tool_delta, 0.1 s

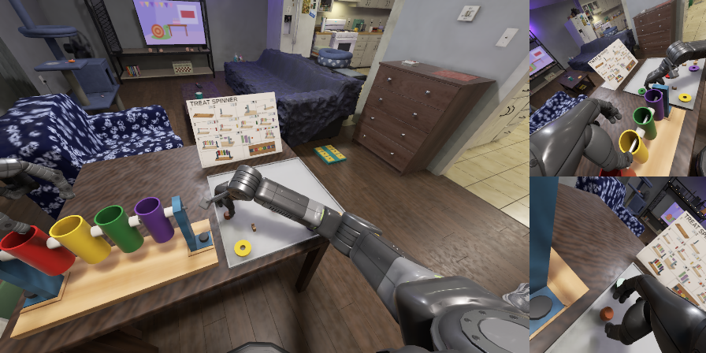R -113 523 414, 0 100 0, -60 0 80, 44, tips 15 17 125, 24 76 125, 6 76 125, -10 40 66, -21 39 60. L -391 287 218, 24 97 -1, -23 5 -97, 60, tips 15 -9 125, 24 -84 126, 6 -85 126, -10 -40 66, -22 -39 60. Base. Head -21 37. Camera 580, 2 67 74, 100 -4 0

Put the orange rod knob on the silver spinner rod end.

R500501525499499499501t500500500i500500500m500500500r500500500l500499499 L500500500500500500501t500500500i500500500m500500500r500500500l500500500 B500500500
